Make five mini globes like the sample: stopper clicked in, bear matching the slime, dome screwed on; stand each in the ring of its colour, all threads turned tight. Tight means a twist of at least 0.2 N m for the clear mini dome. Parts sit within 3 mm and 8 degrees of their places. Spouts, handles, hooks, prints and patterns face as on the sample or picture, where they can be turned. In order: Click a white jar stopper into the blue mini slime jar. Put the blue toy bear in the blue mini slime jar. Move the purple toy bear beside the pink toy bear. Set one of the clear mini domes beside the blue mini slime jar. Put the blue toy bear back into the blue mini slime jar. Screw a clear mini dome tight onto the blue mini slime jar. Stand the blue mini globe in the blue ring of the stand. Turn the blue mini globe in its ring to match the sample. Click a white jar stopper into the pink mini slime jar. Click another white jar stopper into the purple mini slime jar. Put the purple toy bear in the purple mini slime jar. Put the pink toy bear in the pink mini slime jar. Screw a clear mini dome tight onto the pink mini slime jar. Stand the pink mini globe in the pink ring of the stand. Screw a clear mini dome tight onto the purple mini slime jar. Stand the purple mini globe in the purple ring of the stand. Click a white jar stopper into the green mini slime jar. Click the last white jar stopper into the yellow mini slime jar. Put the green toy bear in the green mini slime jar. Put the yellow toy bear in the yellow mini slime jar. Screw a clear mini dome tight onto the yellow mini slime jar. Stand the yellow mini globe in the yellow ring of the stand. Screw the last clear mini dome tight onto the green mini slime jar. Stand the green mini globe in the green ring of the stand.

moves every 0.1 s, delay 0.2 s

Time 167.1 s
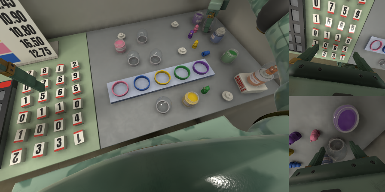C567 R585594391517598497550494587078e584538320 L421560276500600501596499529110e367530233

R500473499502500508500
R502474499502500510500
R502480499502500510500
R501487499501500507500
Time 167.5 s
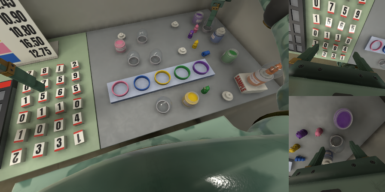C567 R585585391511599498550496586078e586534320 L421560276501600501596499529110e367530233

R500493499
hold
hold
hold
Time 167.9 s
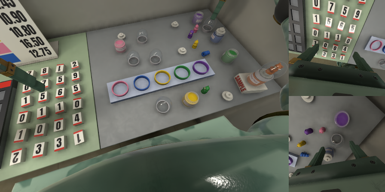C567 R585579391501600500550500586078e588532319 L421560276500600501596499529110e367530233

hold
R499501494501496503464
R497501486503491506500e533504485
R497502476504485509500
R495502466505479513500
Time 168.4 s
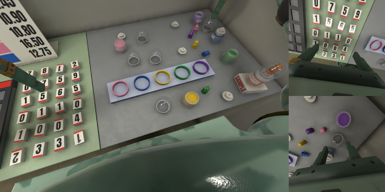C567 R585579390499600500549500587058e590532318 L421560276501600501596499529110e367530233

R493503460504475516500
R492502457503474517500
R491502456501474518500
R492502455500473518500
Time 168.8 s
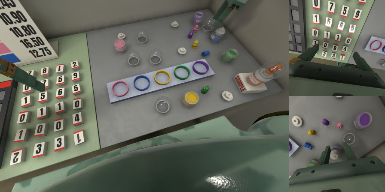C567 R582580376479598504519500598042e609536306 L421560276501600501596499529110e367530233

R492502455498473518500
R493503456497475517500
R494506463496479514500
R496510472497484510500
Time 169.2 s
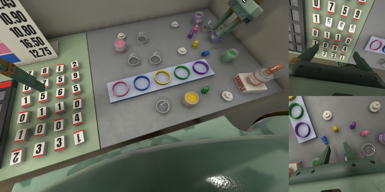C567 R579581358457590491481500598042e620538294 L421560276501600501596499529110e367530233

R498511484498490506500
R499510492
R500506497499499501500
hold
